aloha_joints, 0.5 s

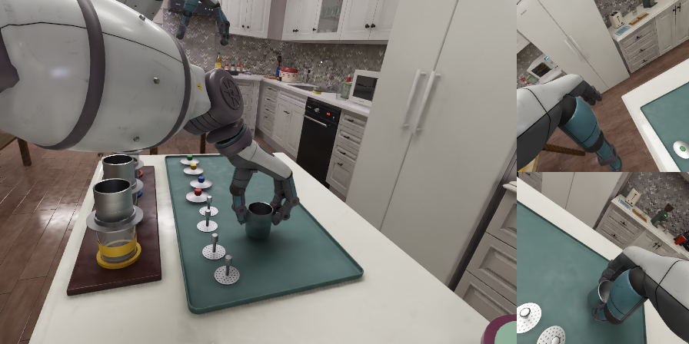R joints 125 60 -109 98 62 -51 53, 825 -361 55, 0 0 -100, 100 -4 0, 45, tips 21 24 153, 30 89 154, 6 90 154. L joints 106 31 -38 94 49 -109 36, 819 189 383, 0 0 -100, -100 0 0, 119, tips 22 14 152, 30 -130 154, 6 -130 154. Torso joints 430. Camera 607 -798 353, 39 83 -39, 92 -38 11
[1.852, 0.547, -0.662, 1.648, 0.855, -1.904, 0.637, 1.00, 0.022, 0.014, 0.152, 0.030, -0.130, 0.154, 0.006, -0.130, 0.154, 2.185, 1.046, -1.898, 1.707, 1.090, -0.887, 0.921, 0.38, 0.021, 0.024, 0.153, 0.030, 0.089, 0.154, 0.006, 0.090, 0.154, 0.430]

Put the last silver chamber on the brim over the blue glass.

[1.848, 0.547, -0.663, 1.647, 0.854, -1.901, 0.637, 1.00, 0.022, 0.014, 0.152, 0.030, -0.130, 0.154, 0.006, -0.130, 0.154, 2.262, 1.091, -1.873, 1.956, 1.049, -1.055, 1.076, 0.25, 0.022, 0.033, 0.152, 0.030, 0.084, 0.153, 0.006, 0.086, 0.153, 0.431]
